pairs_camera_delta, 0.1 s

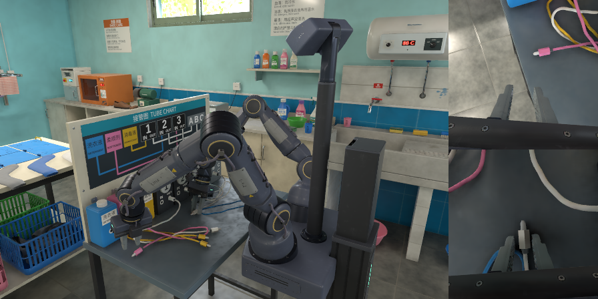R -121 267 1383, -20 98 2, -80 -18 57, 26. L -291 291 983, -19 81 56, 83 -18 54, 30. Base. Camera 691, -1 -95 -31

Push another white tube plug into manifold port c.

R: position x=+0 y=+1 z=+1 rotation rx=+0.2 ry=+0.0 rz=-0.1 grip=-26 | L: position x=+0 y=+0 z=+0 | base forward=+0 left=+0 turn_left=+0.0
